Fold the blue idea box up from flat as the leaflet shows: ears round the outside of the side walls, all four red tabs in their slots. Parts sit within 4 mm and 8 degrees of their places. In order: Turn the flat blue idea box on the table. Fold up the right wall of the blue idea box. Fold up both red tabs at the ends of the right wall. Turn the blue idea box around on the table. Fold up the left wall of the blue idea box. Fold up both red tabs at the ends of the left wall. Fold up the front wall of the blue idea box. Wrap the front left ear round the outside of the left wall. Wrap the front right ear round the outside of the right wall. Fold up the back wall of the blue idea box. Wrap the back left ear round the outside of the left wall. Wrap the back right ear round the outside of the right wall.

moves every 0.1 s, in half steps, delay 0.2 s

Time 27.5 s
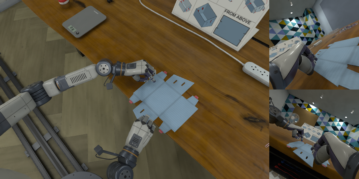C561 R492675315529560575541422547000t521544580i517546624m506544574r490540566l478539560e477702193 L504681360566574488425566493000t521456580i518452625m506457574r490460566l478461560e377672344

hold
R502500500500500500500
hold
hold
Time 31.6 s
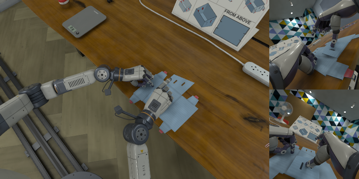C561 R514672342534567566549427548068t515492623i515605624m506544574r490540566l478538560e490690221 L502686358567573488426566492000t521456580i517450625m506457574r490460566l478461560e374674343

Li501507498
Li501507498
hold
hold
hold
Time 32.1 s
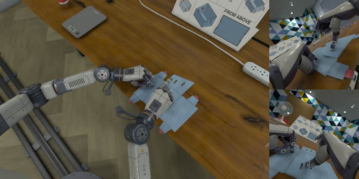C561 R514673342534567566549427548067t516492623i515605624m506544574r490540566l478538560e490690221 L502686358567573488426566492000t521456580i517452625m506457574r490460566l478461560e374674343

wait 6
Li501505498
R500500502
R496490498 Li500504499
R490478492
R486472486
R484474484 Li501506498
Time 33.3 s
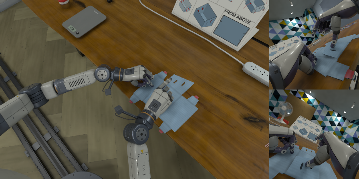C561 R514671342534567566549427548067t516492623i515605624m506544574r490540566l478538560e490690221 L502686358567573488426566492000t521456580i517452625m506457574r490460566l478461560e374674343

R482480484t499497500
R478484480t499496500
R474488478e500504488
R472490476e500506488
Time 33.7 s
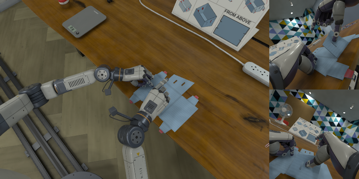C561 R509666338534567566549427548069t516490623i515605624m506544574r490540566l478538560e490690220 L502686358567573488426566492000t521456580i517451625m506457574r490460566l478461560e374674343

R468496470e494512484 Li501507498
R466502466 L500516500
R480504468498500500500 L500498500
R498504474496500502500e490510482 L496478500500496504500
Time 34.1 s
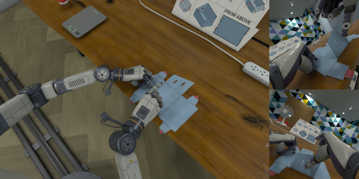C561 R503664331534567566549427548071t515488623i515605624m506544574r490540566l478538560e490692218 L502686358567573488426566492000t521456580i517451625m506457574r490460566l478461560e374674343

R508506480 L490466500500486502500i501507497e478478516
R506502482498500502500 L484462498502478500500i500499500e476500502
R508502478496500500500 L480468494502472500500i499495502
R508502478496500502500 L480470498502468500500
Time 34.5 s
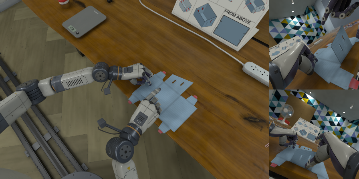C561 R502665326533568565550428549071t515488623i515605624m506544574r490540566l478538560e488694213 L501681358566575493425565488000t521456580i518459622m506457574r490460566l478461560e372671345

R508504478496500502500 L480472500502466500500i499496502
R508504476 L478472502502466500500
R508504476496500502500 L476472502502464500500
R508504476 L478472500502464500500
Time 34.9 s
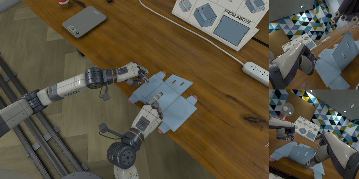C561 R503665321533570563550430551071t515488623i515605624m506544574r490540566l478538560e489694210 L496674358566575509430565472000t521456580i517452625m506457574r490460566l478461560e370680338

R506502482 L484480500502474500500
R504502492498500500500 L492492500500488500500
hold
hold
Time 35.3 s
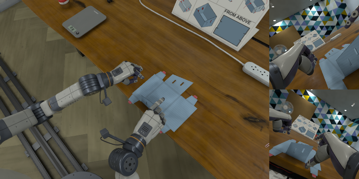C561 R505666317532571562551432552071t515488623i515605624m506544574r490540566l478538560e491694205 L492669359563574523438566458000t521456580i517453624m506457574r490460566l478461560e374689328

hold
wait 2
Lt500500504i499494502
Lt499503521i498478504
Lt497523540i497461504
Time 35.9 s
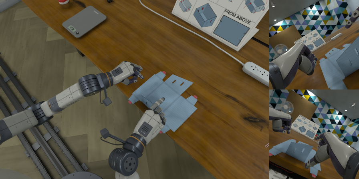C561 R505666317532572562551432553071t515488623i515605624m506544574r490540566l478538560e491694205 L492669359563574523438566458000t521456580i517453624m506457574r490460566l478461560e374690328

Lt495546538i499452499l501500500
Lt496549521
Lt497535504i500477495
Lt499516498i500490497
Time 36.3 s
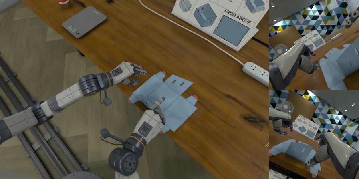C561 R505666317532572562551432553071t515488623i515605624m506544574r490540566l478538560e491694205 L492669359563574523438566458024t518476620i515417629m506457574r490460566l478461559e374690328

Lt499506498
hold
Rt500502500i500496501 Lt500497501i500502501
R506502492496500504500t500511501i500482502 L492500490498500504500t500483501i500512501
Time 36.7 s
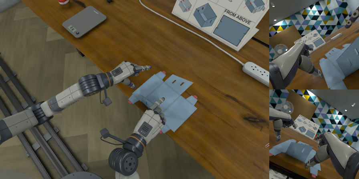C561 R505666317532572562551432553071t515488623i515605624m506544574r490540566l478538560e491694205 L492669359563574523438566458070t515511623i515396624m506457574r490460566l478461560e374690328

R512506480490498508500t500513501 L480500476494500510500t500484501
R516508472488496510500t500514500i500486500 L474502466492502512500i500512500
R518510470486494510500t500513500i500489500 L474502462490502514500t500490500i500512500
R518510472484494510500t500513500i500488500 L474502464490502514500t500486500i500513500
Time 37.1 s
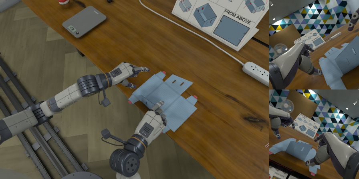C561 R506667315530575560553435555054t515498624i515590626m506544574r490540566l478538560e492693204 L490670357560577522436563457051t515498625i515406625m506457574r490460566l478461560e374690328

R520508474484496512500t500514500i500488500 L474502464490502514500t500486500i500512500
R518510474486496512500t500512500i500490500e528478480 L472502464490502514500t500489500i500512500
R516512474486496510500t500509500i500495500e526478478 L474502466490502512500t500501500i500502500
R512516480486496510500t500499500 L478506470492500512500t501490498i501513498m500500498r500500498l501499499
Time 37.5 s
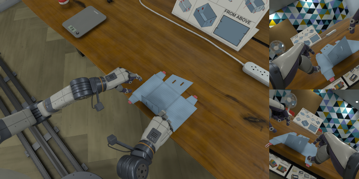C561 R509669309521583552555446563031t515514624i515576625m506544574r490540566l478538560e498689199 L484670349553583516429553454030t515484625i515421625m506457574r490460566l478461560e372689329

R508518488488496508500t501510498i501486497m500500498r500501498l501501499 L484512476492500512500t500497500i500504500m500499500r500499500l501499500
R504520494492498506500t500501500i499499500m501500500r500501500l501501500 L492516482492502510500m500500501
R502518496494498506500t501512498i501489498m500500499r500500499l500501499 L496516488494502506500t500491498i500508498m501500500r500500499l500500499
R500516500496498504500t499499501i499506501m500500501r500500501l500500501 L500516492496500504500t499500500i499500500m501500500r500501500l500501500
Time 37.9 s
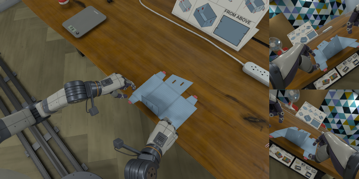C561 R511672304514588545557456570020t515521624i516569625m506543574r490540566l479539559e502685196 L479672342545589510425544451016t516476624i516432625m506457573r490460565l479461559e371689329

R500514502496500502500 L500514496498500504500t500501500m500500501
R498512502496500502500 L502514498498500504500m499500501r500500501l500500501
R498512502 L502514498498500504500
R498512502498498502500t500499500 L502514498i500499500
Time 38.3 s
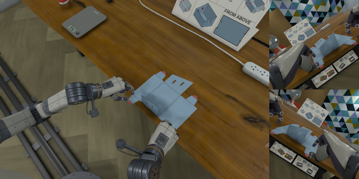C561 R511676304511590542557460572014t515526624i515567625m506543574r490540566l479539560e502686195 L478675340542590507423540450015t515474624i515432625m507457574r490460566l479461559e371690328

R498514502496498502500 L502514498498502502500
R498512504 L504514498498502502500
R498512504498500502500 L504514498498500504500
R498514502498500504500 L502514498498500504500
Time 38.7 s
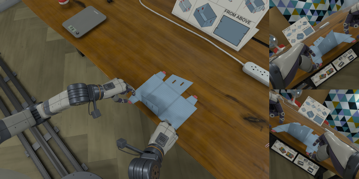C561 R511679304509591540557463573017t515524624i515570625m506543574r490540566l479539560e502686195 L479678339540591505422537450017t515476624i515431625m506457575r490460566l479461560e371690328

R498514502 L502512498498500502500
R498510502498498502500 L502510498498500502500
hold
hold
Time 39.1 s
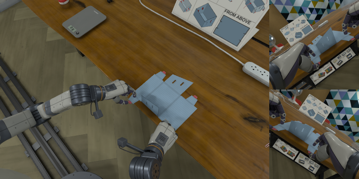C561 R510682305507592538558465574017t515524624i515570625m506543574r490540566l479539560e501687195 L479682339538592504421535450017t515476624i515430625m506457575r490460566l479461560e372691327

R498506498 L494506496500498500500
R494512496500498500500 L488512492
R494518496 L490516494500498500500
R498516498 L498516498
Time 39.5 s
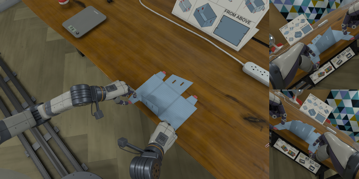C561 R510682305506592538557466574017t515524624i515570625m506543574r490540566l479539560e501687195 L479682339537593504421534449017t515476624i515430625m506457575r490460566l479461560e371691327

R500516500 L500518500
R500516500 L500516500
L500510500
hold
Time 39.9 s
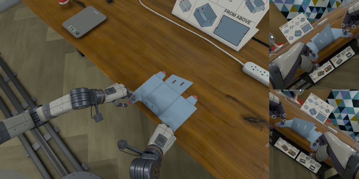C561 R510686304506592538557466575017t515524624i515570625m506543574r490540566l479539560e499688193 L478686338537593504421534448017t515476624i515430625m506457575r490460566l479461560e369693325

R502506502
Ri500499500
Rt500505500i500495500 Lt500496500i500505500
R502506502i500496500 L502506502
R502506504t500505500i500495500 L504506504t500496500
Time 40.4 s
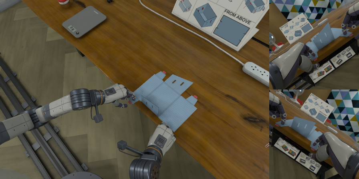C561 R509686304506592538557465575018t515524624i515571625m506543574r490540566l479539560e499688193 L478686338538592504422535448018t515476624i515430625m506457575r490460566l479461560e368693324

R504506504t500504500i500494500 L504506504t500497501i500506500
R504506504 L504506504t500497500i501506500
R504506504t500500499i500497500 Lt500499499i500504499
Rt501505499i501492498m500500499r500500498l500500498 L504508502t500494498i501509498m500500497r500500497l500500498
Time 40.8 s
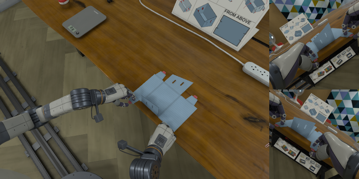C561 R510686304507592539556465575010t515530624i515568626m506543574r490540566l479539560e499688193 L478686338538592505422535449011t515471625i515433626m506457574r490460566l479461560e369693325

R504508504496500502500m500500497r500500497 L504508502l501500497
R504508504494500504500l501500497 L504506504496500506500m500500497r500500497
R504506506488500508500t500505499m500500497r500500497 L506506504492500512500m500500497r500500497l501499497
R504506506482500512500m500500497r500500497l501500498 L508506504486500520500m500500497r500500497
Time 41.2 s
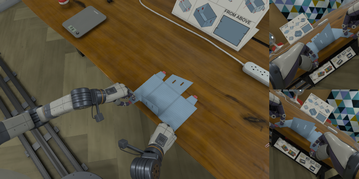C561 R510686305506592538557466575008t516531624i515565625m506543572r490540564l479539558e499688194 L478686338538592504422535448008t515468624i515435626m506457572r490460564l479461557e369693325

R506506508476500518500m500500497r500500497l500500498 L508506506482500526500m500500497
R506508508472500520500m500500497 L508508506482500526500m500500497r500499498l500499498
R504510506480500514500r500501498l500501498 L506510504488500518500
R500512502
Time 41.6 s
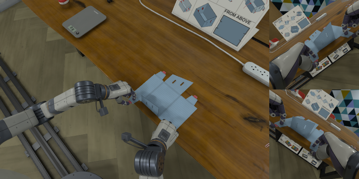C561 R511685306497596527559480578005t515534624i515564625m507544568r490540561l479539555e502685200 L479685339525597496418519446008t515470624i515437625m506456568r490460561l479460555e376689328

Rm500501499
Rr499501499 L500514500498500504500
hold
R500514500496500504500t500503499i500495499 L502514500496500506500t500493499m500499499r499499499
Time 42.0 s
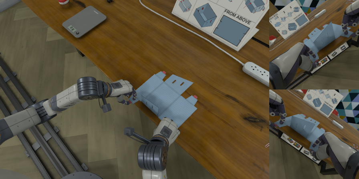C561 R511685306494597522560486579004t515534624i515563625m507544567r491541559l479540554e504683204 L479685339521598493417514445008t515470624i515437625m506456567r490459560l479459553e380687330

R502512504486500510500t500504499m500500499l500501499 L506512504490500514500i501506499
R506512508474500516500i501494499r500501499 L510512506484500524500i501507498m500499499r499499498l500500499
R508512512470498520500 L512512508480500530500m500500499
R508514512470498522500m500500499 L512514508480502530500t500494499m500500499r500499499
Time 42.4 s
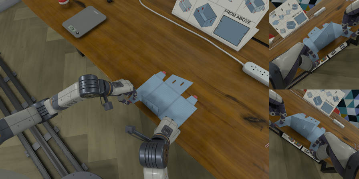C561 R511685306491598517560492579003t515535623i515562625m507545566r490542559l478541553e504682205 L480684339516598489417507445007t515469624i516438625m506456566r490458559l479459553e382686330

R506514510472500522500r500500499 L510514506480502530500
R506516510472500520500t500503499i500498500l500500499 L510516506482500528500
R504518508478500516500 L510518504486500522500
R502518506484500510500 L506518502490500516500i500500501
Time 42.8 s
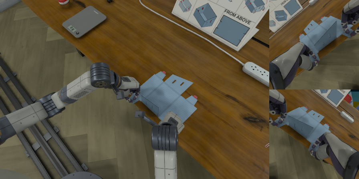C561 R513684308477597498560516579000t515536623i516557623m507544565r490542558l478541553e507676216 L481684341496597477418484446000t515464623i516443623m506456565r490458558l478459553e393679333

R498516502494498504500t500502500 L502514498494500506500t500498499
R496516500502498498500 L500514498500500498500
R494514496508500494500t500503500i499503502 L498512496508502490500t500497499i499497502
R494512496512500490500 L496512496510502486500
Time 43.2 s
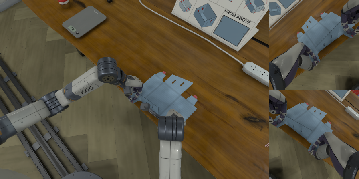C561 R513685309472596492558524578000t515538623i517553622m507544565r490542557l478541552e507672222 L482685341490595472419475446000t515463623i517448622m506456565r490458558l478459552e398675333

R496514498510500494500i500502501 L498512496506500490500i499497502
R498514500t501503499i500501501
Li500499501
Lt501497500
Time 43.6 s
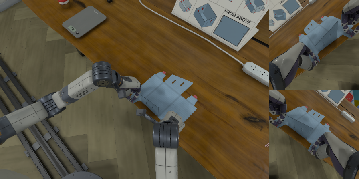C561 R513684308477597499560515579000t515539623i517553623m507544565r490542557l478541552e507675218 L482685341498597477418485445000t515462623i517448623m506456565r490458558l478459552e394678333

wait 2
Lt501496499i500500501
hold
R498514500498500500500i500501500 L500512498
R498506500t501500500i499503501m500500502r500500502l501500501 L500506498t500500499i499496501m500500502r500501501l500500501
R498496500502500498500t500494501i498508502m500499505r500500504l501498503 L500496498502500498500t500506501i499490502m500502504r500502503e494496506
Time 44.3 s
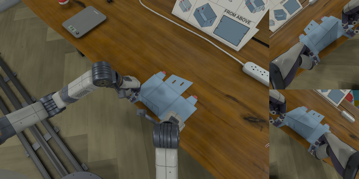C561 R513684308477597499560515579000t515539623i517553623m507544565r490542557l478541552e507675217 L482684341498597477418485445000t515462623i517449623m506456565r490458558l478459552e394678333

R496482496514498490500t500489501i498512502m500497506r500497505l501498506 L496484496510500486500t499510501i498487502m500501508r500502507l501502505
R494470488526500482500t500489501i499511502m499500507r500498506 L488470494518500474500t499510502i498487502l500501503
R492466484530500478500t500494501i499506501l500500504 L484466492520500470500t500506501i499494501m500499505
R492470486530500480500m500500502l500500502e500514452 L486470492520500470500r500500502l500500502
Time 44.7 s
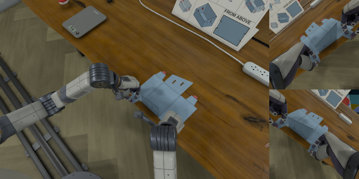C561 R513682308482598505560506580005t515532624i515562625m507542570r490540562l479539556e507676216 L482682341504598482417493445006t515468624i516438625m506457571r490460563l479460556e392679334

R496484492518500488500m500500501r500500502 L492484496514500480500m500500501
R498496498506500496500m500500501 L498494498r500500501
Ri500499500 Ll501500501
R500502502500500500500 Ll501500501
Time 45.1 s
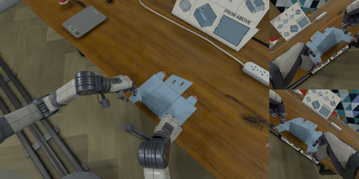C561 R512677306494597521560486579011t515528625i515566626m506543573r490540566l479539559e507679207 L480677340521597494418514445012t515472625i515434626m506456574r490460566l478461558e383683333

hold
hold
R470488496510504490500 L500486528502510490500
R440474496520510482500 L500472556506520478500
R424472508524514480500 L502470566508522474500i500500499
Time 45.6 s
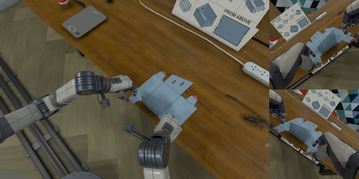C561 R511677306495597522560485579011t515528625i515565626m506543574r490540566l479539559e507679207 L480676340522597493417515446012t515472625i515434626m506456574r490460566l479461559e383683333

R424480526524514480500 L514476562508522472500
R426492544522512480500 L538486556508522472500
R428498558522512480500 L556496550508522472500
R432502566520512482500e450518560 L568502544510522472500
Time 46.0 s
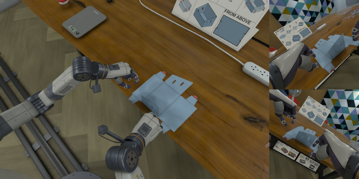C561 R496671310513591538563463568011t515528625i515565626m506543574r490540566l479539559e501684210 L483670353539592493414533461012t515472625i515435625m506456574r490460566l479461559e377681336

R436504570520510482500e450512560 L572504544510524472500
R450502578520510482500e454506560 L574506544508524472500
R466502586520510482500e458500560 L574506542508522474500
R484500592518510484500e466490558 L574506542508522474500
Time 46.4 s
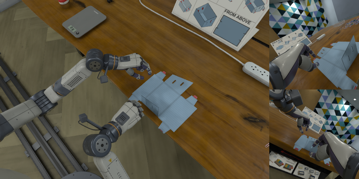C561 R483671325528582549562445556011t515528625i515565626m506543574r490540566l479539559e490688223 L498670363555583490417552479012t515472625i515435625m506456574r490460566l479461559e382679337

R498500586516508488500 L568504540508520474500
R504500554510504492500 L544504524506512482500
L518502506
R500500500
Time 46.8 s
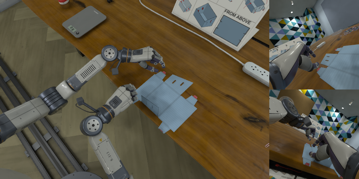C561 R481671344540572556559433545011t515528625i515565626m506543574r490540566l479539559e483687236 L513671371567573485426567494012t515472625i515435625m506456574r490460566l479461559e397673336

hold
hold
Lt515493499i500491501m500501504r500500501
Lt539476491i500464498m498491530r500500517l500502505
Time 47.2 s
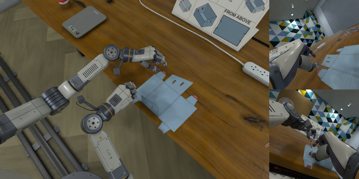C561 R481671345541572557558432545011t515528625i515565626m506543574r490540566l479539559e482686237 L514671371568572485427568495012t515472625i515435625m506456574r490460566l479461559e399672335

Lt549458476i503439485m496449551r496473548l496494529
Lt535446462i509438474m495405532r492421546l488460544
Lt503444456i509464480m500406500r493402515l476426525
Lt490464470i508485488r496424484l482428498
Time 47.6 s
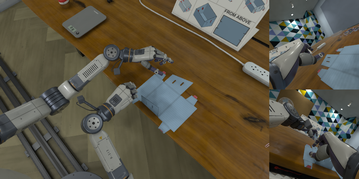C561 R481671345540572557558432545011t515528625i515565626m506543574r490540566l479539559e482686237 L514671371568572485427568495020t562442611i516386619m503430621r488450603l481459579e399672335

Lt488485489i504494494m503483488r501476488l495456484
Lt495500502i499506506m501500499r501497497l500487491
Lt497514510i491537524m499537516r501526514l502504503
Lt490527513i490572527m500585503r503568510l507538515
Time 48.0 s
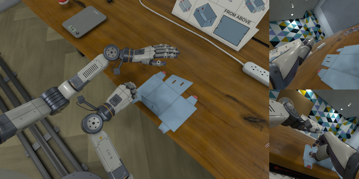C561 R481671345540572557558432545011t515528625i515565626m506543574r490540566l479539559e482686237 L514671371568572485427568495026t559398575i526360601m504353609r483362605l458382590e399672335

Lt479540508i495577514m502592469r506591475l516571497
Lt468544496i499550502m503561450r506567450l517568467
Li501521497m502520463r503528456l505540458
Lt487515495i500505499l505509472
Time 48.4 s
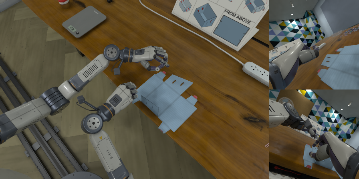C561 R481671345540572557558432545011t515528625i515565626m506543574r490540566l479539559e482686237 L514671371568572485427568495000t542430588i516436628m505448599r488449601l473439598e399672335

Lt495504497i500503499m500500496r501501494l503500491
Ri500501500 Lt497503499i501506498r500499496l501500497
Rt515506500i500507501m500500505r500500501 Lt498503499m500500499r500499497
Rt539523492i499536497m498511532r500498514l501498505 Li501504499
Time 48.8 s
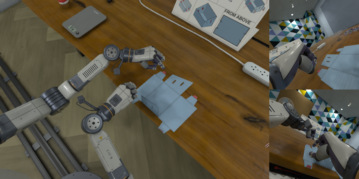C561 R481671345540572557558432545011t515528625i515565626m506543574r490540566l479539559e482686237 L514671371568572485427568495000t523453581i516448626m506456575r490461568l477461561e399672335

Rt549542476i506563483m497554551r497524546l497507529 Li500503499
Rt535555461i509561476m496597529r493575548l487542544 Li500501500
Rt503556456i509540476m500596494r493604512l479578523 Li500499500
Rt488537470i507517486l483571499
